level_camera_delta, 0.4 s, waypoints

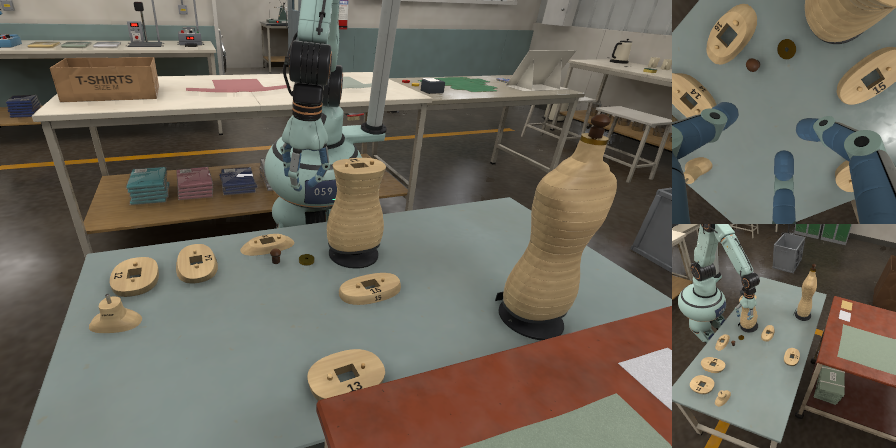R -63 364 833, -8 99 9, 66 12 -75, 46, tips 0 -51 146, 18 10 147, -18 10 147. Base. Camera 635, 2 49 87, 100 -3 0

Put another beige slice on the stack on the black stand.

R365558474497445498501t500500500i500500500m501500500 B500500500
